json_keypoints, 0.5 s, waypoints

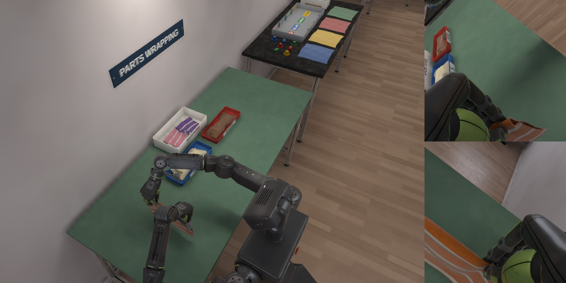R 590 45 152, 0 0 -100, 0 100 0, 0, tips 15 38 125, 23 49 125, 5 49 125, -13 48 121, -28 49 109. L 402 38 152, 0 0 -100, 1 100 0, 0, tips 15 -34 124, 20 -48 125, 4 -46 125, -13 -47 121, -28 -49 110. Base. Camera -75 551 1407, 37 -57 -73, -84 -53 -1
{"right": {"points": [589.5, 44.0, 271.9, 589.7, 34.6, 151.9, 589.7, 54.6, 152.0], "thumb": [14.6, 37.8, 124.7], "index": [22.6, 48.8, 125.2], "middle": [4.7, 49.2, 125.1], "ring": [-13.0, 47.5, 121.5], "little": [-27.6, 49.1, 109.2]}, "left": {"points": [402.6, 38.6, 272.0, 402.6, 48.4, 152.0, 402.4, 28.4, 152.1], "thumb": [14.8, -34.0, 123.7], "index": [20.2, -48.1, 124.9], "middle": [3.8, -45.7, 124.6], "ring": [-12.9, -47.3, 121.2], "little": [-28.0, -48.6, 109.6]}, "base": [0.0, 0.0, 0.000]}

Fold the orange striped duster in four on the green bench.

{"right": {"points": [589.0, 43.8, 271.6, 589.2, 34.5, 151.6, 589.1, 54.5, 151.7], "thumb": [17.4, 57.2, 117.2], "index": [20.2, 38.8, 121.1], "middle": [4.8, 45.3, 123.1], "little": [-27.0, 48.5, 109.1]}, "left": {"points": [402.7, 37.1, 270.9, 402.6, 47.0, 150.8, 402.5, 27.0, 150.9], "thumb": [16.9, -48.3, 119.3], "index": [19.9, -38.8, 120.8], "middle": [4.6, -42.6, 123.0], "ring": [-12.9, -47.2, 121.1], "little": [-27.9, -48.6, 109.5]}, "base": [0.1, 0.0, 0.000]}
